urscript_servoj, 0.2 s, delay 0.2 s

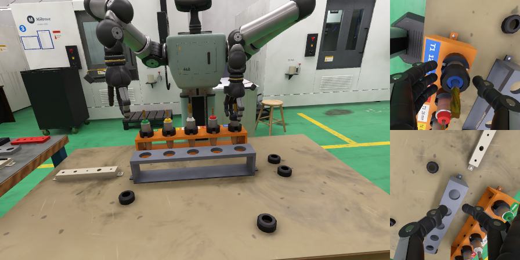R joints 131 28 -134 86 -70 37 -69, 597 -257 268, 0 1 -100, -87 -49 -1, 23, tips 0 -21 145, 23 103 129, 0 20 147, -23 103 129. L joints 125 36 -120 136 -64 13 18, 378 154 167, 0 -1 -100, 98 21 0, 59, tips 0 39 145, 23 -37 147, 0 -38 147, -23 -37 146. Torso joints 675. Base. Camera 1265 -28 450, -93 0 -36, 2 100 -5
servoj([2.2831, 0.4958, -2.3395, 1.4994, -1.2257, 0.6385, -1.2102]) # right
rq_move(208) # right
set_thumb([0.000, -0.021, 0.145]) # right
set_index([0.023, 0.103, 0.129]) # right
set_middle([0.000, 0.020, 0.147]) # right
set_ring([-0.023, 0.103, 0.129]) # right
servoj([2.1757, 0.6229, -2.0937, 2.3753, -1.1191, 0.2280, 0.3168]) # left
rq_move(135) # left
set_thumb([0.000, 0.039, 0.145]) # left
set_index([0.023, -0.037, 0.147]) # left
set_middle([0.000, -0.038, 0.147]) # left
set_ring([-0.023, -0.037, 0.146]) # left
set_torso([0.675])
set_base([0.000, 0.000, 0.0000])

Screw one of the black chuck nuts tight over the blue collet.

servoj([2.2822, 0.4965, -2.3393, 1.5006, -1.2249, 0.6373, -1.2093]) # right
set_thumb([0.000, -0.022, 0.145]) # right
set_index([0.023, 0.102, 0.129]) # right
servoj([2.1522, 0.6317, -2.0656, 2.3767, -1.1450, 0.2204, 0.7889]) # left
rq_move(136) # left
set_thumb([0.000, 0.040, 0.145]) # left
set_index([0.023, -0.038, 0.147]) # left
set_middle([0.000, -0.037, 0.147]) # left
set_base([0.000, 0.000, 0.0005])
